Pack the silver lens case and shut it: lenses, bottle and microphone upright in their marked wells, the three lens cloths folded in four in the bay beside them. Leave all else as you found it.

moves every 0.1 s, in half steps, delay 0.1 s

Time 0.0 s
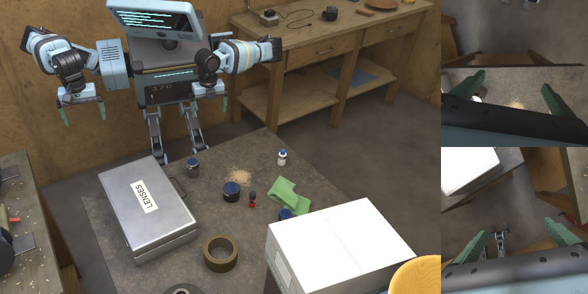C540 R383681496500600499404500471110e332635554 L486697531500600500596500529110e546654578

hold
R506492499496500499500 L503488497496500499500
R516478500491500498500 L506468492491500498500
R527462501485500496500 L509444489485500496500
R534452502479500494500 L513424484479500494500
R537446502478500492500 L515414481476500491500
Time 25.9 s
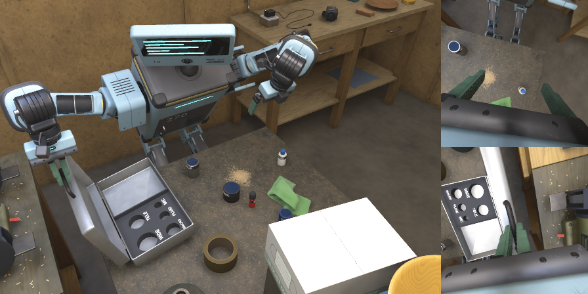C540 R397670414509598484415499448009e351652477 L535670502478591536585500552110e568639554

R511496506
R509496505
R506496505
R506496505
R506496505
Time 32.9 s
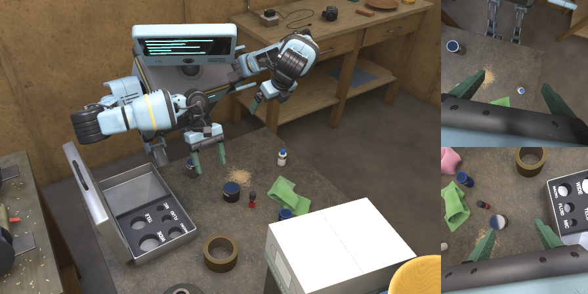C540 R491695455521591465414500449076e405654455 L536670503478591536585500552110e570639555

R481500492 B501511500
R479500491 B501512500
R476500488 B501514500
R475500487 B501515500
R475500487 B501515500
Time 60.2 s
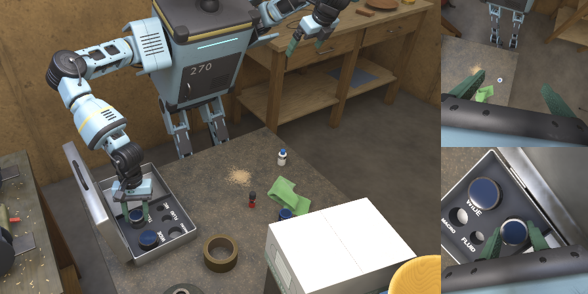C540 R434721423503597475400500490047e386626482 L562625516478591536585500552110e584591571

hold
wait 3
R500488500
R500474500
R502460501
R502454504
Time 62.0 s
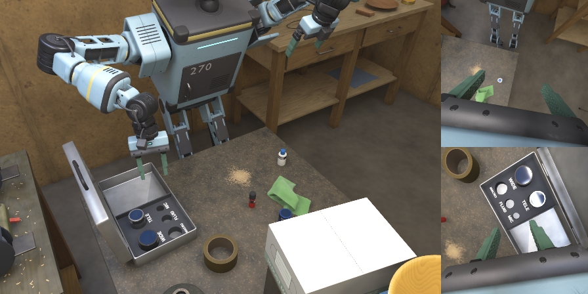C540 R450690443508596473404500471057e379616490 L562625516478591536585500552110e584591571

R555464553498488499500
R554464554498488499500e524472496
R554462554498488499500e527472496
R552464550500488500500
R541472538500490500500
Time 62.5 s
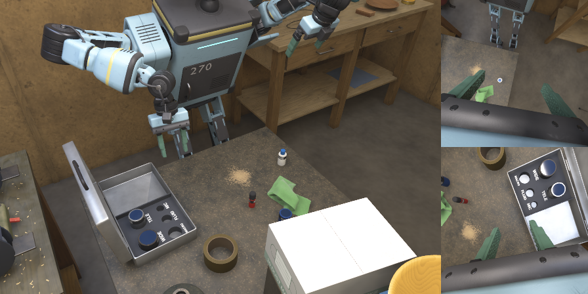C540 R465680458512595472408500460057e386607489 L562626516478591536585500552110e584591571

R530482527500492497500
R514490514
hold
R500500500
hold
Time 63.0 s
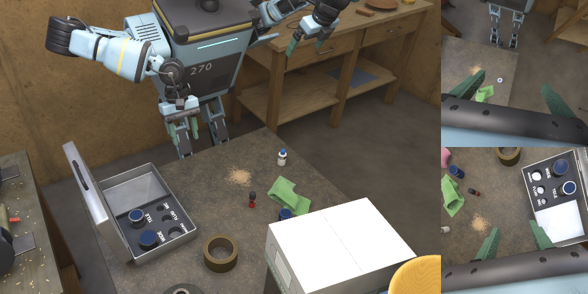C540 R471676464515595472411500454057e390603489 L562625516478591536585500552110e584591571

hold
R498500499
R493500496499502502500
R485498490499504502500
R477498487499506502500
R470498483499508502500e481502510
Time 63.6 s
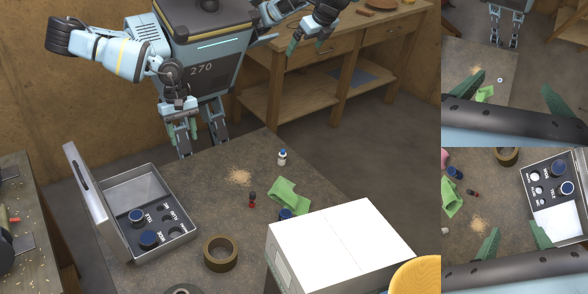C540 R470676463514595472410500456057e389603489 L562625516478591536585500552110e584591571

R464498481499510502500e477500515
R458498479497512500500e473506517
R451500478499514502500e468512518
R446500477499516502500e464514519
R442504476499516502500e462518521
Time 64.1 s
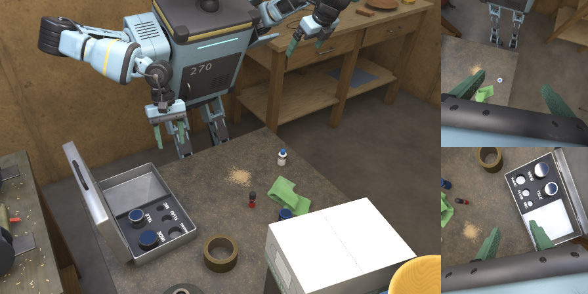C540 R459675458510595469406498465057e381605493 L562625516478591536585500552110e584591571

R441506478500516500500e458522523
R440508482501518498500e458528523
R443512484501518496500e457536524
R446518487503516497500e462540521
R452520489504514495500e466544519
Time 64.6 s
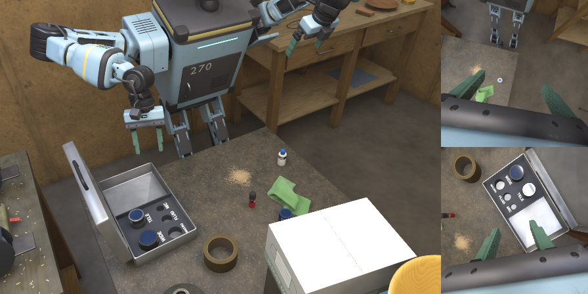C540 R443677452507595468402500481057e370612500 L562626516478591536585500552110e584591571

R461524491504514493500e468550518
R471528494505514491500e470556514
R481530495506510489500
R493534496507508488500e482568506
R504536498507506488500e494568498
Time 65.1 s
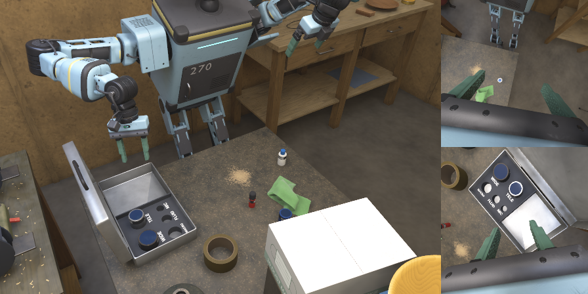C540 R434684450510595472401509493057e361628504 L562625516478591536585500552110e584591571

R518538500507502488500e501570493
R530538501507498488500e507570488 Le500500500
R543536504506494489500e518572481
R556530504506492489500e526564475
R566528505505490491500e531558471
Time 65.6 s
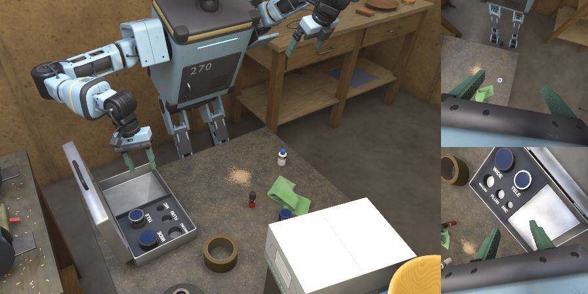C540 R440694450521595478402521494057e362647502 L562625516478591536585500552110e584591571

R573522505504486493500e541552466
R578516509502484494500e547546464
R584512511501482496500e553538460
R585506513498480496500e557528459
R587498514497480497500e560520458
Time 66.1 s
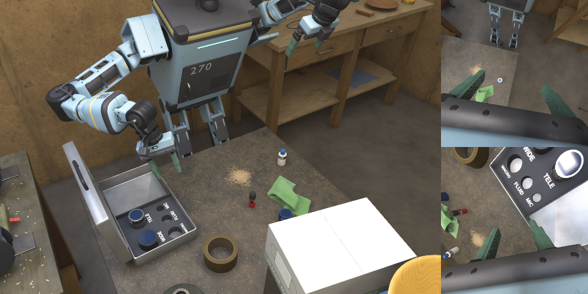C540 R460700452530594485405527482057e374660492 L562625516478591536585500552110e584591571

R585494515494480501500e564510459
R581490514493478502500e566502461
R577488516492478504500e563496464
R571486517489480504500e562490465
R567480516488480506500e562482468
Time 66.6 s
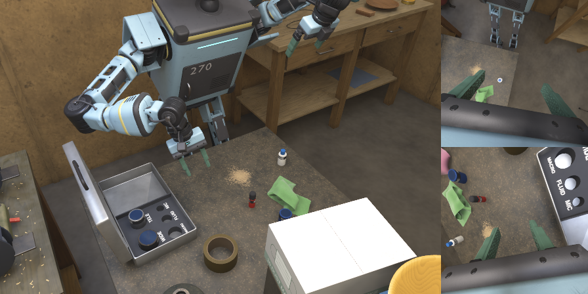C540 R485698456532594486411524460057e395662479 L562626516478591536585500552110e584591571

R560482515489482507500e558480473
R555480514488482506500e555476477
R547484512488484506500e549476481
R541482510487486507500e545474483
R536484509487488507500e543474486
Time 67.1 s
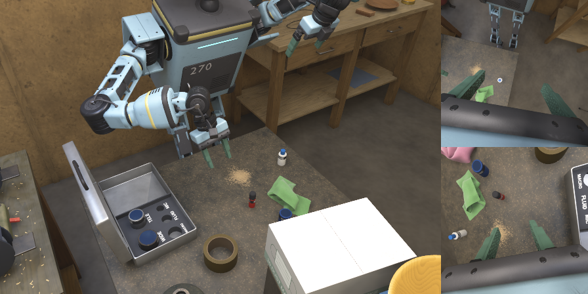C540 R499693459529594481418514445057e407657473 L562626516478591536585500552110e584591571

R532484508489488507500e537474489
R525486507491490505500e530478491
R519488505492492504500e523480493
R515492504492494504500e519484495
R513492503495496503500e515486497
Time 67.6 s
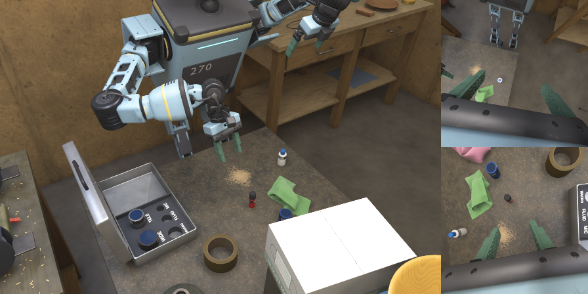C540 R507689462526593474423503436057e417651470 L562626516478591536585500552110e584591571

R509496502496498502500
R503498500
hold
hold
R513512490502500501495
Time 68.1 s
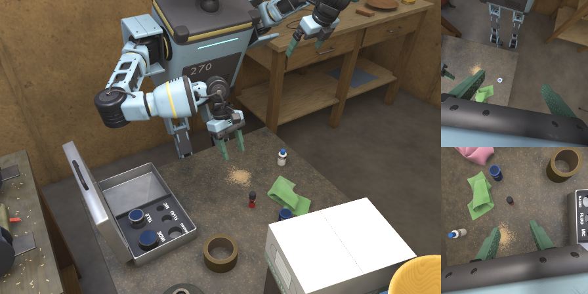C540 R509688462525593471424500435057e419649470 L562626516478591536585500552110e584591571

R526528477
R541544466503502503495
R550552458503504503495
R552556455502504501495
R550556458502502501500
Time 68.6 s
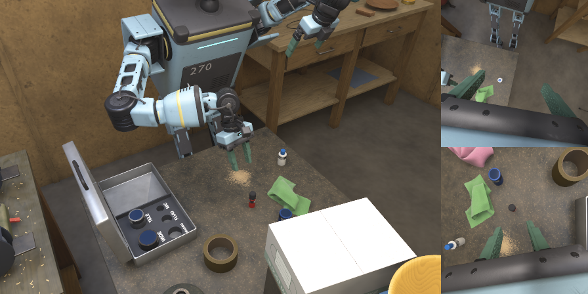C540 R517697455522594473423500436047e428653470 L562625516478591536585500552110e584591571

R534554468
R516552480e516516505
R504542488
R501528493
R501516498
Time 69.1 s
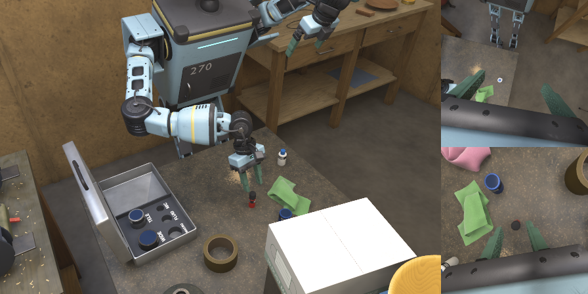C540 R524711447521594474423500437044e436658471 L562625516478591536585500552110e584590571

R501504498
hold
hold
R500508500
R500516500500502500500
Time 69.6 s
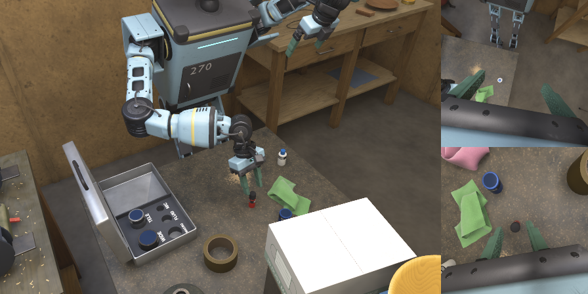C540 R524713447522594474423500437044e436659472 L562625516478591536585500552110e584591571

R500526500
R501530498
R502532501
R502528501
R500522500
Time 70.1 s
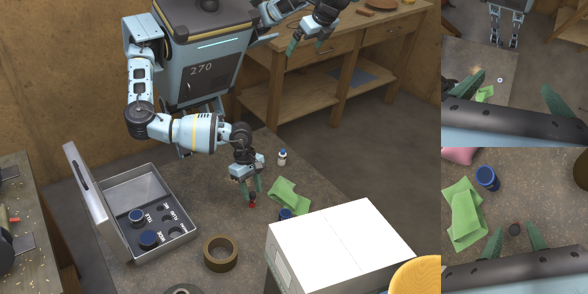C540 R525720447521594474422500437044e437663472 L562625516478591536585500552110e584591571

R500514500
R500506500
hold
hold
R500500500500500500496
hold
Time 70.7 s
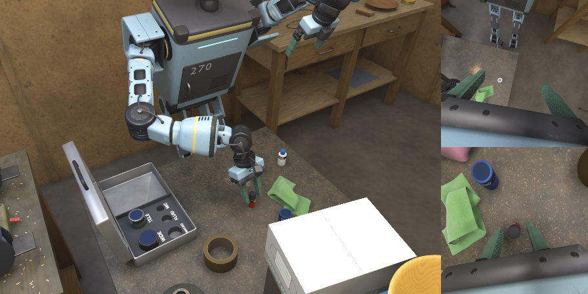C540 R525723446521594473422500437044e437664473 L562625516478591536585500552110e584591571

R500500500500500500496
hold
R500500500500500500496
hold
R500500500500500500496
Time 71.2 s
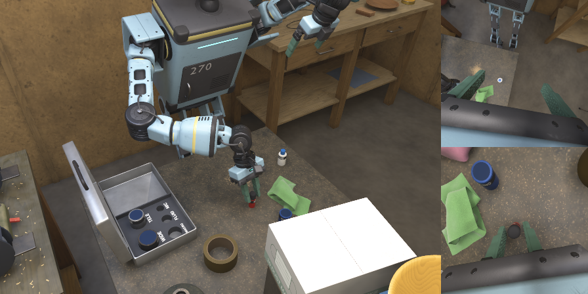C540 R525723446521594473422500437033e437664473 L562625516478591536585500552110e584591571

hold
R500500500500500500496
hold
R500500500500500500496
hold
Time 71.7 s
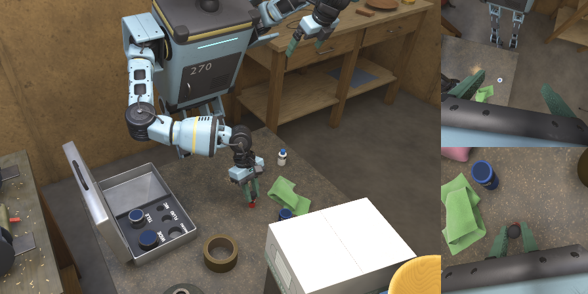C540 R525723446521594473422500437025e437664473 L562625516478591536585500552110e584591571

R500500500500500500496
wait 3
R500486500
R500472500
R500460500
R496454499500502500500
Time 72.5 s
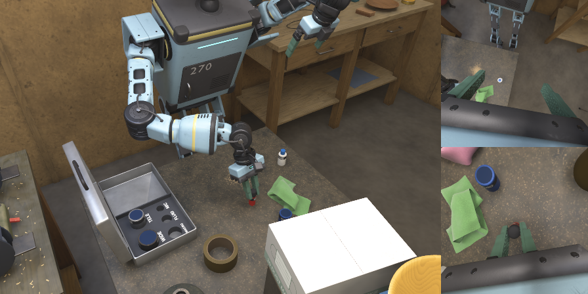C540 R525719447521594473422500437021e437663473 L562625516478591536585500552110e584591571

R473456496500504500500e472474490
R446464490500506500500e449476490
R428470487500508500500e435482494
R423470487500510500500e429484499
R420474487502510501500e429484502
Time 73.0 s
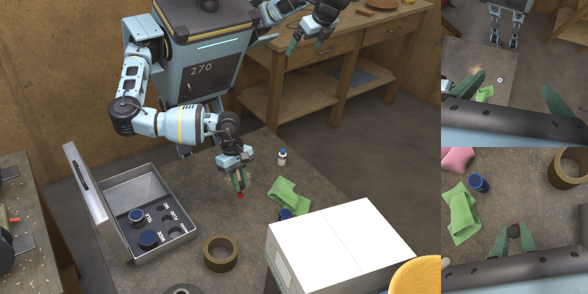C540 R512708444520594472419500441021e427657471 L562625516478591536585500552110e584591571

R419478488502510501500e429486504
R419484488500512500500e427488510
R417494491500514500500
R415500493500514500500
R414504492502514501500
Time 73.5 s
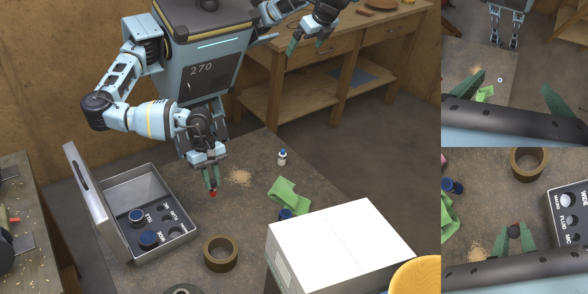C540 R490704442517594470413500451021e407654473 L562625516478591536585500552110e584590571

R415500490502512501500
R417500491500512500500
R417500491500514500500
R417500491500514500500
R419502491500512500500
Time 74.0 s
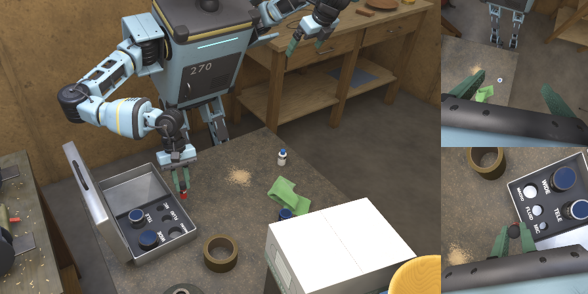C540 R466704440513594468407500462021e388652480 L562625516478591536585500552110e584591571

R425506491500510500500
R437514492
R451522494
R473528496
R491530498
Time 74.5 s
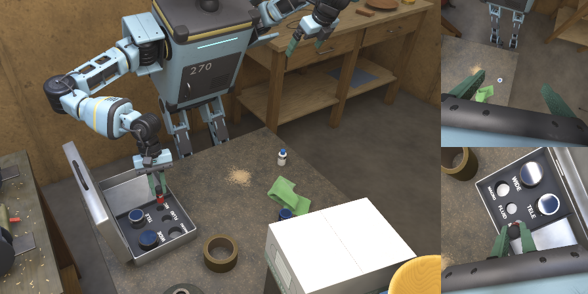C540 R449708438512594468405500468021e375649489 L562625516478591536585500552110e584590571

R500524500
R502516501
R500508500
hold
hold
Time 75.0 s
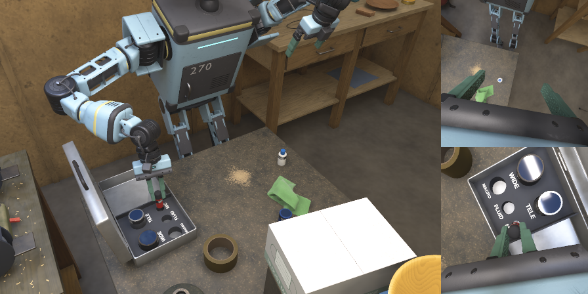C540 R449713438511594468405500468021e374651489 L562625516478591536585500552110e584590571

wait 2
R501502498e503494497
R501504498
R500504500
R500506500
R500506500
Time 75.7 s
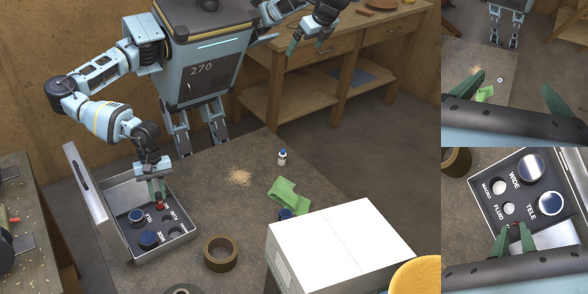C540 R449714437512594468405500468021e375650489 L562625516478591536585500552110e584591571

R500506500
R500508500
R500510500
R500510500
R500510500
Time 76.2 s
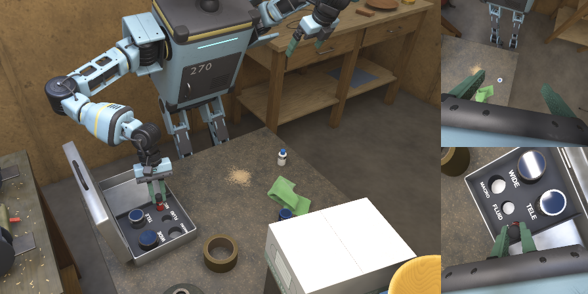C540 R449716437511594468405500468021e375651489 L562625516478591536585500552110e584591571

R500510500
R500510500
R499510502
R499510502
R500510500
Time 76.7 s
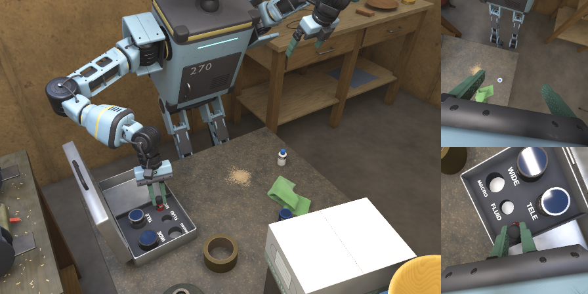C540 R449719437511594468405500468021e375652489 L562625516478591536585500552110e584591571

R501510498
R500510500
R500508500
R500506500
R500504500
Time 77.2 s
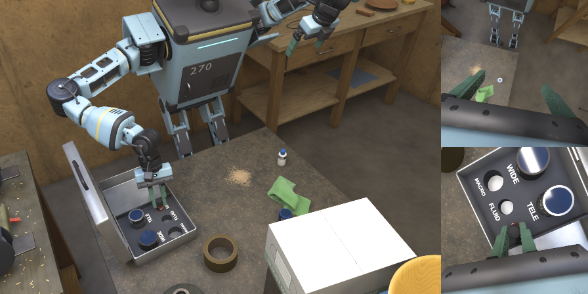C540 R449721437511594468405500468021e376652488 L562625516478591536585500552110e584591571

R500504500
R500504500
R500504500
hold
hold
R500500500
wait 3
R500500500500500500513
hold
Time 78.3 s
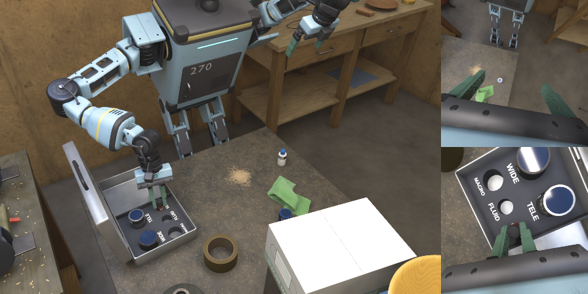C540 R449722437511594468405500468021e376653488 L562626516478591536585500552110e584591571

hold
hold
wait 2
R500488500500500500524
R500472500
R500456500
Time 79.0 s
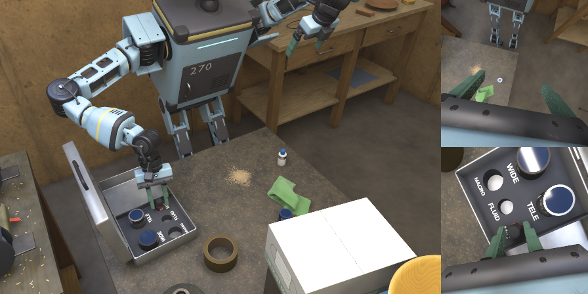C540 R449721437511594468405500468035e376652488 L562625516478591536585500552110e584591571

R506446499
R528450500500496500500
R556466501497490500500
R578476502497486500500
R587482501497484500500
